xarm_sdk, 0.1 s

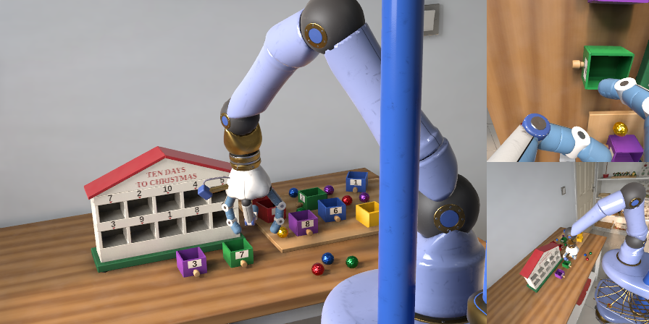R 411 200 83, 5 -9 -99, 88 -47 9, 60, tips 0 28 102, 37 21 147, -37 21 147. Base. Camera -856 625 683, 90 -29 -32, -32 -95 -5
arm.set_servo_cartesian([411.4, 200.3, 82.8, 174.9, 2.9, 61.6])
arm.set_gripper_position(358)
arm.move_thumb(0.0, 28.1, 102.0)
arm.move_index(37.3, 21.1, 146.5)
arm.move_middle(-37.3, 21.1, 146.5)
base.move(0.0, 0.0, 0.0)

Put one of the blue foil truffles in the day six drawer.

arm.set_servo_cartesian([391.4, 135.8, 80.8, 170.7, 3.0, 46.3])
arm.set_gripper_position(359)
arm.move_thumb(0.0, 28.0, 101.6)
arm.move_index(38.2, 21.1, 147.0)
arm.move_middle(-38.2, 21.1, 147.0)
